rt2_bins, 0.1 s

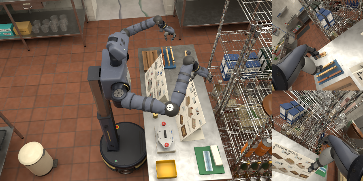R 607 -85 488, 0 0 -100, 100 0 0, 96, tips 15 -12 123, 21 106 124, 4 106 125, -13 107 122, -28 104 102. L 476 488 353, 0 0 -100, -100 -1 0, 29, tips 15 -24 124, 24 -67 125, 6 -68 125, -10 -40 66, -21 -40 60. Base. Camera 196 -1121 1758, -2 61 -79, 100 -4 -5

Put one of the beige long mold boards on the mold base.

0 128 128 128 128 128 128 0 128 128 128 128 128 128 128 128 128 128 128 128 128 128 128 133 137 113 128 128 128 185 128 130 129 128 128 129 128 129 129 128 128 128 128 128 128 128 128 128
